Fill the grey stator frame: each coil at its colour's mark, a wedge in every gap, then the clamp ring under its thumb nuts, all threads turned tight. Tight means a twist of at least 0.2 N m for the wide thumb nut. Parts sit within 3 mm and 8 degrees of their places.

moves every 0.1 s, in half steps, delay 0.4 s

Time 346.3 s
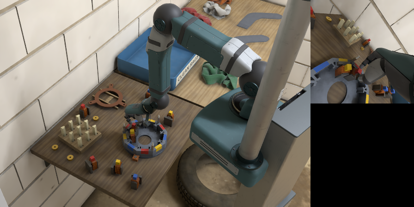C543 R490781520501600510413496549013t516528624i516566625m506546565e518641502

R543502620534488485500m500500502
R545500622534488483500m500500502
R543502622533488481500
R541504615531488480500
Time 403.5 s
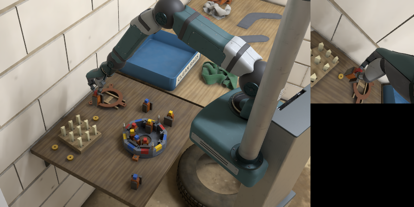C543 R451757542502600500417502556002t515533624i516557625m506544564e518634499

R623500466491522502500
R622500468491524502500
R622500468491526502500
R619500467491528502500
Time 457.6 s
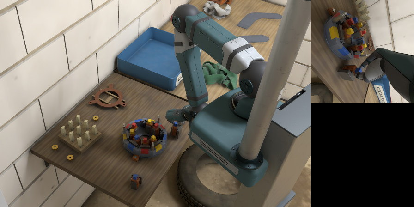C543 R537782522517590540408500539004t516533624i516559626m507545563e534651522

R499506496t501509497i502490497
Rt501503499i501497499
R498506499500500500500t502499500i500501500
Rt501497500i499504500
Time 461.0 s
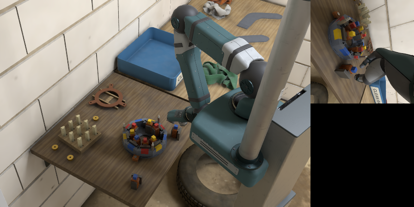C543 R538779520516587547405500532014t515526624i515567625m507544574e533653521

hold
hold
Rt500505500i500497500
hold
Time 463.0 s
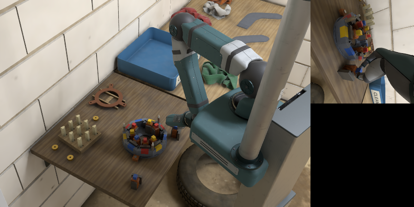C543 R537784520515585550404500529003t515533624i516559625m507544572e532659520

R500484500m500500497
R500464500
R500436500m500500497
R497412497500498500500
R480402490496494501500m500501497
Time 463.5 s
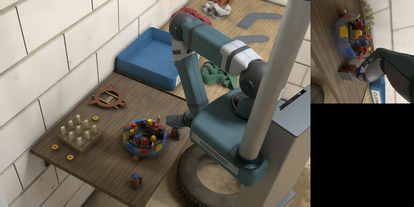C543 R537784520515585550404500530004t515533624i516558625m507544568e532659520

R458408479491490502500
R429438466489486503500
R413472457484484504500
R427508465487488502500
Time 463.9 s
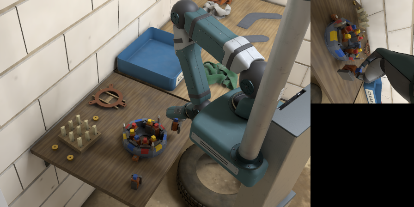C543 R536770519515586550404500529004t515533624i516558625m507544565e532646519

R454528478491492502500
R480532490
R493526496
R499520498
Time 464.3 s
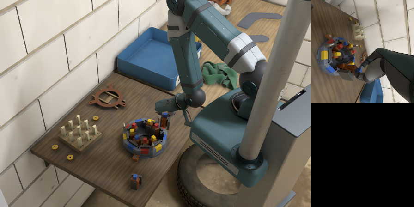C543 R521759512508590543402500519004t515533624i516558625m507545563e527626506

R501514498
hold
R500500500
hold
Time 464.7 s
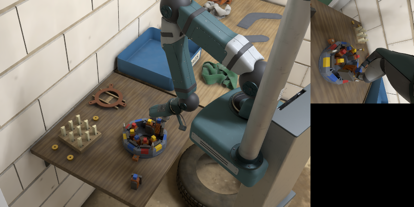C543 R517766510507591541401500517004t516533624i516558625m507545563e522631503

hold
hold
R498502499502496499500
R496506499505492497500
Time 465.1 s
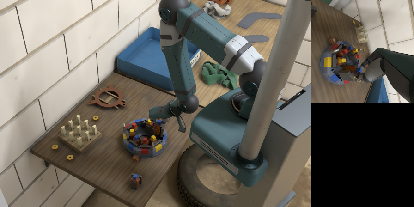C543 R517768510507591541401500517004t516533624i516558625m507545563e522634504

R498510499505494497500
R500512500
R500510500
R500506500
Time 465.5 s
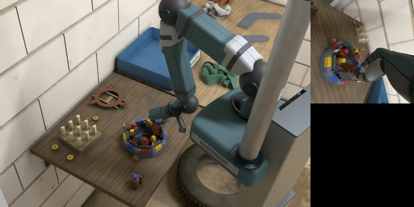C543 R517768510507590542401501515004t516533624i516558625m507545563e521634504

hold
R501500498
hold
hold
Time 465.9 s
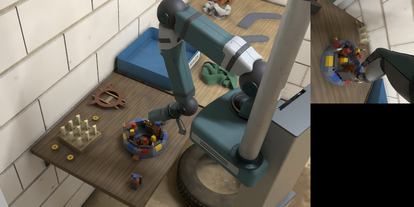C543 R516771510507590544401501513004t516533624i516558625m507545563e520637504

hold
hold
hold
R500498500
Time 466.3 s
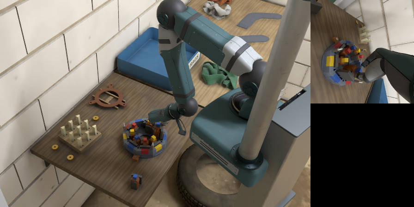C543 R516771510507590543401501513004t516533624i516558625m507545563e520638504

R500500500
R501502498
R501502498500498500500
R501502498
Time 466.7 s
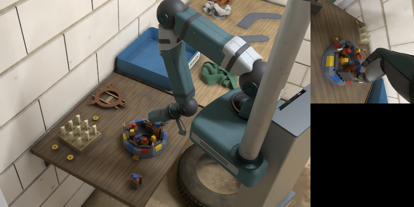C543 R516771510507590543401501513004t516533624i516558625m507545563e520638504

R500502500
R502502501500500500500
hold
R501502502
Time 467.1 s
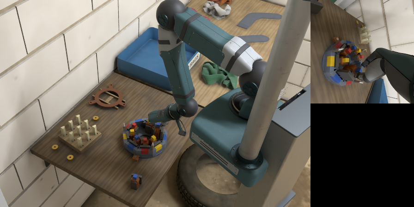C543 R516772510507590544401501512004t516533624i516558625m507545563e520638504

R503502503500502500500
R504502501
R502502501
R500504500
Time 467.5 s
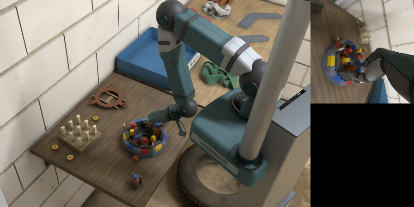C543 R516773510507590544401501513004t516533624i516558625m507545563e520639504

R501504498
R501502498
hold
hold
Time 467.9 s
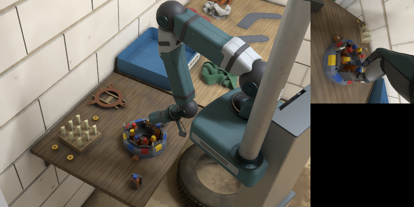C543 R517774511507590544401501513004t516533624i516558625m507545563e520640505

R499502498
R499508496
R499514496500500500500
R499518496
R499522498500500500500
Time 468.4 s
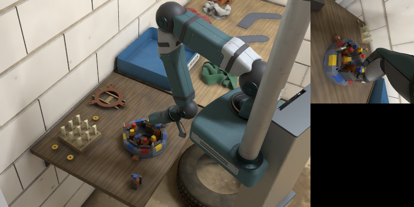C543 R517774510507590544401501513004t516533624i516558625m507545563e520641505

R501526498t499510497i501492497
R500522500t500503499i500497499
R500514500t500499500i500501500
Rt500497500i500503500
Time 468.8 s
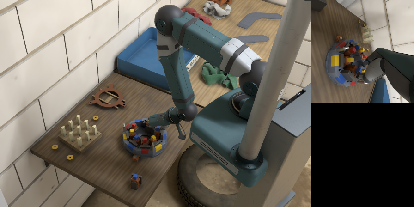C543 R517777510506590543401501513004t516533624i516558625m507545563e519645505

R501502498t500496500i500504500
hold
R500500500t500499500i500503500m500500502
hold
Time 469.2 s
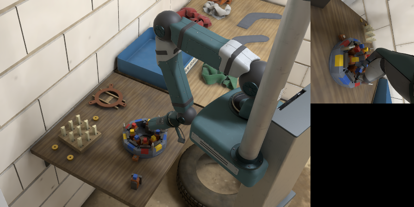C543 R517782510506590543401501513006t516531624i516559625m507545563e518650505

Ri500502500m500499507
R499490496498500501500t500498500i500503500m500499504
R495474488495502503500m499499507
R488452463488504507500m499500505
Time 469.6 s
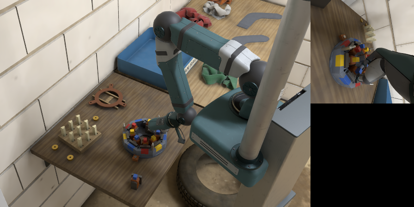C543 R517782510506590543401501513011t515528624i516563625m507545563e518650505

R477434430478506510500i499501500m500500505
R469438403469506514500
R463462387464508514500
R461490382461508511500
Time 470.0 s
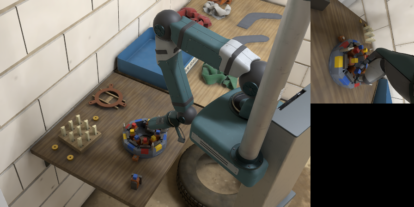C543 R516780508506591542401500513013t515527624i516566625m507544569e518647504

R459510379460508509500
R457528378460508507500
R459546379461508505500
R465544395466508502500
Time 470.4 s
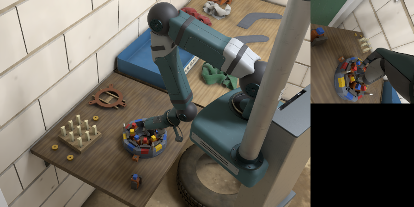C543 R510769489499597523402495519014t515527624i515567625m507544574e512635489

R475526424475506501500
R485508454485504500500
hold
R498500493
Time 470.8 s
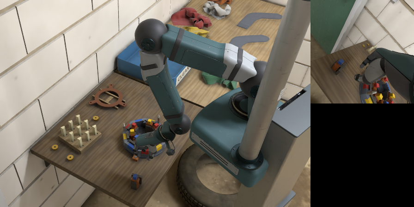C543 R502774464495600495403497526014t515527624i515567625m507544574e504640468

hold
R501500498500500500500
hold
hold
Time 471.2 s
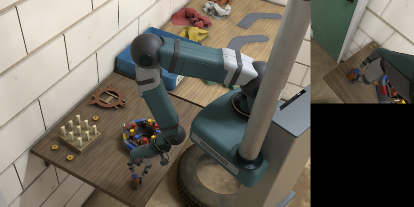C543 R498777453495598483404500529014t515527624i515567625m507544574e502642459

hold
R489506503
R478512504
R484522504
R493528502
